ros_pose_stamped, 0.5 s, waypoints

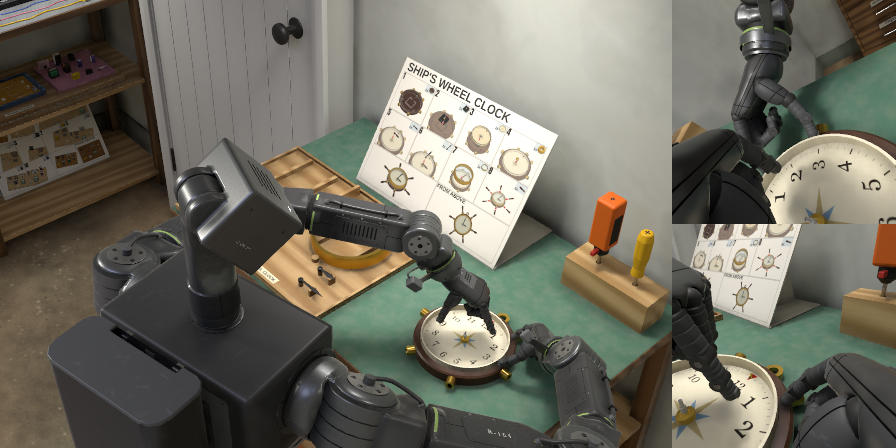R 570 -194 833, -13 66 -74, 98 20 1, 41, tips 17 3 104, 15 75 106, 5 37 61, -8 34 54, -18 33 49. L 552 -109 862, 0 0 -100, -33 94 0, 59, tips 13 10 103, 13 -87 105, 5 -36 62, -8 -34 55, -18 -33 50. Base. Camera -530 -652 2054, 61 48 -63, 61 -79 -1
right_pose: {position: {x: 0.5704, y: -0.1936, z: 0.8327}, orientation: {x: -0.587, y: -0.726, z: -0.232, w: 0.275}}
right_gripper: {position: 0.0405}
right_thumb: {thumb_x: 0.0168, thumb_y: 0.0028, thumb_z: 0.1043}
right_index: {index_x: 0.0150, index_y: 0.0751, index_z: 0.1057}
right_middle: {middle_x: 0.0053, middle_y: 0.0367, middle_z: 0.0611}
right_ring: {ring_x: -0.0081, ring_y: 0.0339, ring_z: 0.0541}
right_little: {little_x: -0.0178, little_y: 0.0329, little_z: 0.0487}
left_pose: {position: {x: 0.5520, y: -0.1094, z: 0.8624}, orientation: {x: -0.170, y: 0.986, z: 0.000, w: 0.001}}
left_gripper: {position: 0.0589}
left_thumb: {thumb_x: 0.0128, thumb_y: 0.0099, thumb_z: 0.1034}
left_index: {index_x: 0.0131, index_y: -0.0871, index_z: 0.1045}
left_middle: {middle_x: 0.0053, middle_y: -0.0362, middle_z: 0.0623}
left_ring: {ring_x: -0.0082, ring_y: -0.0342, ring_z: 0.0552}
left_little: {little_x: -0.0176, little_y: -0.0332, little_z: 0.0497}
base: {forward: 0.0000, left: 0.0000, turn_left: 0.000}

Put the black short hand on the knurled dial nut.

right_pose: {position: {x: 0.5691, y: -0.1927, z: 0.8262}, orientation: {x: -0.586, y: -0.729, z: -0.222, w: 0.273}}
right_gripper: {position: 0.0383}
right_thumb: {thumb_x: 0.0111, thumb_y: 0.0030, thumb_z: 0.1047}
right_index: {index_x: 0.0120, index_y: 0.0746, index_z: 0.1057}
right_middle: {middle_x: 0.0053, middle_y: 0.0367, middle_z: 0.0610}
right_ring: {ring_x: -0.0081, ring_y: 0.0340, ring_z: 0.0547}
right_little: {little_x: -0.0174, little_y: 0.0330, little_z: 0.0496}
left_pose: {position: {x: 0.5517, y: -0.0844, z: 0.8624}, orientation: {x: -0.235, y: 0.972, z: -0.021, w: -0.016}}
left_gripper: {position: 0.0330}
left_thumb: {thumb_x: 0.0128, thumb_y: -0.0100, thumb_z: 0.1044}
left_index: {index_x: 0.0131, index_y: -0.0708, index_z: 0.1057}
left_middle: {middle_x: 0.0053, middle_y: -0.0362, middle_z: 0.0624}
left_ring: {ring_x: -0.0086, ring_y: -0.0342, ring_z: 0.0549}
left_little: {little_x: -0.0173, little_y: -0.0332, little_z: 0.0497}
base: {forward: -0.0001, left: -0.0003, turn_left: 0.000}
